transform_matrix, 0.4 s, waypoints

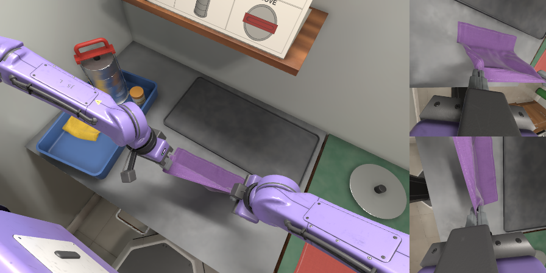R 401 -94 164, 12 28 -95, 98 13 16, 5. L 370 118 162, 12 -29 -95, 10 -95 30, 2. Base. Camera 219 -79 798, 40 22 -89, 55 -84 4
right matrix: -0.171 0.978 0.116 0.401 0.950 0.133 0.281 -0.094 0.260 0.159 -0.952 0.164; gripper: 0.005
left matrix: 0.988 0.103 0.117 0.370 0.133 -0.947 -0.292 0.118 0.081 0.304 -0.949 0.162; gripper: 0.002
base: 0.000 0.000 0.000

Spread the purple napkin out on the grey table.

right matrix: -0.182 0.976 0.123 0.364 0.948 0.141 0.286 -0.098 0.261 0.169 -0.950 0.127; gripper: 0.004
left matrix: 0.987 0.102 0.122 0.333 0.133 -0.950 -0.282 0.117 0.088 0.294 -0.952 0.125; gripper: 0.000
